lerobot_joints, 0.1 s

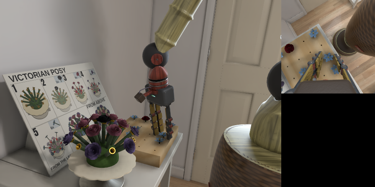R joints 9 1 33 119 -22 36 143, 365 -113 66, -17 -19 -97, -73 69 -1, 43. Torso joints 132. Base. Camera 368 641 390, 11 -96 -25, -99 -14 7
{"j1.pos": 9.0, "j2.pos": 1.0, "j3.pos": 33.4, "j4.pos": 119.5, "j5.pos": -21.6, "j6.pos": 36.2, "j7.pos": 143.0, "grip.pos": 32, "t1.pos": 132.1, "forward.pos": 0.0, "left.pos": 0.0, "turn_left.pos": 0.0}

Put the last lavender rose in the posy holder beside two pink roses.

{"j1.pos": 9.0, "j2.pos": 1.0, "j3.pos": 33.4, "j4.pos": 119.5, "j5.pos": -21.6, "j6.pos": 36.2, "j7.pos": 143.0, "grip.pos": 25, "t1.pos": 132.1, "forward.pos": 0.0, "left.pos": -0.1, "turn_left.pos": 0.0}
